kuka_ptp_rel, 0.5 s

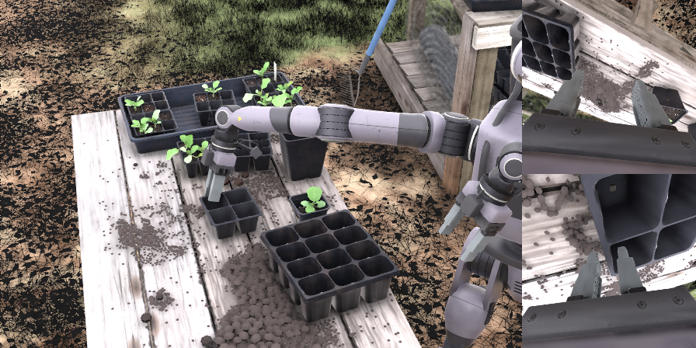R joints 110 45 107 50 83 75 125, 340 -768 61, 40 -5 -92, 60 77 22, 26. L joints 111 4 -79 81 -81 82 -130, 438 -89 251, 24 -35 -91, 53 83 -18, 66. Torso joints 367. Camera 1716 275 1289, -69 -45 -56, -53 85 -2

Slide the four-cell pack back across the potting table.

R: PTP_REL {A1 12.57, A2 -5.03, A3 -10.64, A4 6.23, A5 -5.00, A6 6.46, A7 -0.69}
R: GRIP(60.2)
L: PTP_REL {A1 0.04, A2 -0.07, A3 0.02, A4 -0.12, A5 0.03, A6 0.05, A7 -0.05}
